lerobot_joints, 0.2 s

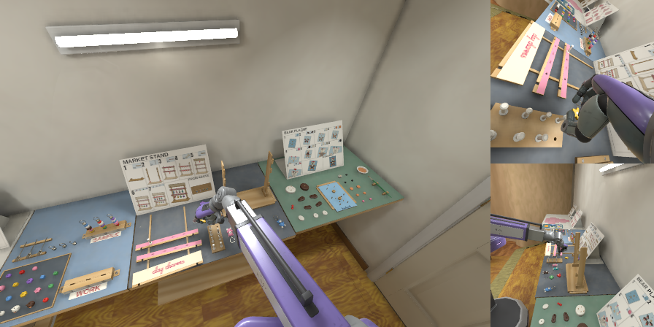R joints -28 77 81 36 -61 -73, 537 370 57, 0 -1 -100, 4 100 -1, 4, tips 17 31 104, 18 64 105, 6 36 86, -9 31 79, -18 32 70. Torso joints 689. Base. Camera 63 174 877, 74 2 -67, 2 -100 0
{"j1.pos": -28.2, "j2.pos": 77.3, "j3.pos": 80.6, "j4.pos": 35.5, "j5.pos": -61.2, "j6.pos": -73.0, "grip.pos": 5, "thumb_x.pos": 17.5, "thumb_y.pos": 31.0, "thumb_z.pos": 104.1, "index_x.pos": 18.2, "index_y.pos": 64.4, "index_z.pos": 105.0, "middle_x.pos": 6.2, "middle_y.pos": 36.3, "middle_z.pos": 86.5, "ring_x.pos": -8.6, "ring_y.pos": 31.3, "ring_z.pos": 78.8, "little_x.pos": -17.9, "little_y.pos": 32.1, "little_z.pos": 70.2, "t1.pos": 688.8, "forward.pos": 0.0, "left.pos": 0.0, "turn_left.pos": 0.0}

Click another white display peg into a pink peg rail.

{"j1.pos": -26.5, "j2.pos": 76.4, "j3.pos": 81.7, "j4.pos": 36.8, "j5.pos": -62.1, "j6.pos": -76.4, "grip.pos": 5, "thumb_x.pos": 17.1, "thumb_y.pos": 30.5, "thumb_z.pos": 103.8, "index_x.pos": 18.1, "index_y.pos": 64.4, "index_z.pos": 105.0, "middle_x.pos": 6.3, "middle_y.pos": 35.8, "middle_z.pos": 86.4, "ring_x.pos": -8.6, "ring_y.pos": 31.2, "ring_z.pos": 78.2, "little_x.pos": -17.7, "little_y.pos": 32.1, "little_z.pos": 71.0, "t1.pos": 688.9, "forward.pos": 0.0, "left.pos": 0.0, "turn_left.pos": 0.0}
